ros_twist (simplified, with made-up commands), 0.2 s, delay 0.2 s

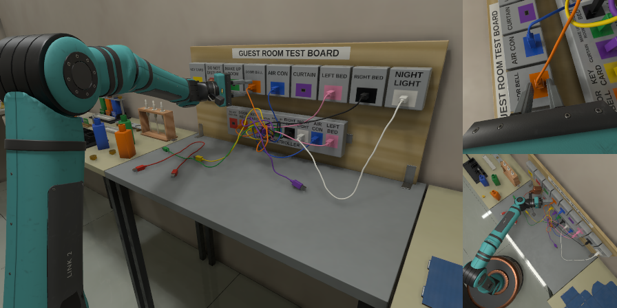R 804 460 261, 97 -25 -1, -1 0 -100, 27. Camera 208 -393 446, 47 79 -39, 85 -53 -5

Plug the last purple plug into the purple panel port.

twist: {linear: {x: -0.162, y: -0.086, z: -0.003}, angular: {x: 0.31, y: 0.08, z: -0.27}}
gripper: {position: 0.027}
